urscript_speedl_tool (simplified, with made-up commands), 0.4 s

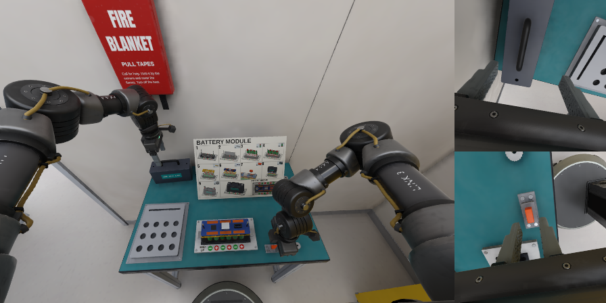R 184 660 181, 0 100 1, 8 1 -100, 26. L -308 536 513, 0 100 0, 12 0 -99, 90. Base. Head -2 45. Camera 708, 0 70 71, 100 0 0

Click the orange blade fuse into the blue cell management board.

right: speedl(in_tool([0.000, 0.000, 0.000, 0.00, 0.00, 0.00]), a=5)
right: rq_move(195)
left: speedl(in_tool([-0.020, -0.023, 0.025, 0.00, 0.00, 0.00]), a=5)
left: rq_move(47)
set_base([0.000, 0.000, 0.000])
set_head([0.00, 0.00])
